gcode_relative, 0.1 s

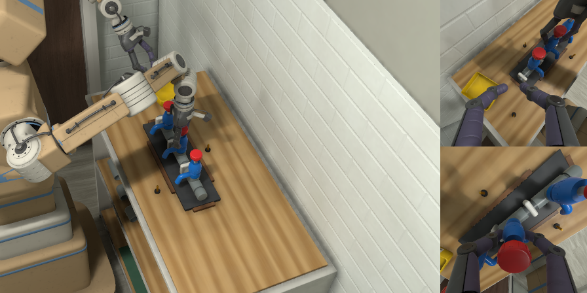R 497 -137 122, 0 -1 -100, -67 -74 1, 31, tips 0 -24 145, 0 24 146. L 476 98 225, 40 -41 -82, -71 -71 0, 20, tips 0 19 146, 0 -18 146. Base. Camera -37 -1295 1512, 34 58 -74, 91 -41 10

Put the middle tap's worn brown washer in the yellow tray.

T1 G91 G1 X0.0 Y0.1 Z1.0 A-0.1 B-0.1 C12.1 S16.2
T2 G91 G1 X0.0 Y0.0 Z0.0 A0.0 B0.0 C0.0 S20.0
